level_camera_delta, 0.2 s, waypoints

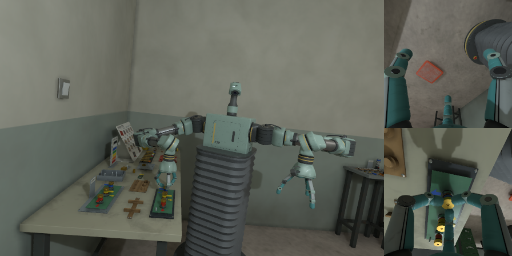R -87 444 1069, 0 100 1, 96 0 -27, 19, tips 0 -18 132, 17 6 132, -14 11 132. L 503 338 881, 0 100 0, -92 0 38, 142, tips 0 82 147, 71 -41 147, -71 -41 147. Base. Camera 488, 1 11 99, 99 -11 0

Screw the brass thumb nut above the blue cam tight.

R499501500500501500505t500497500i502502500m497501500 L500500500 B500500500
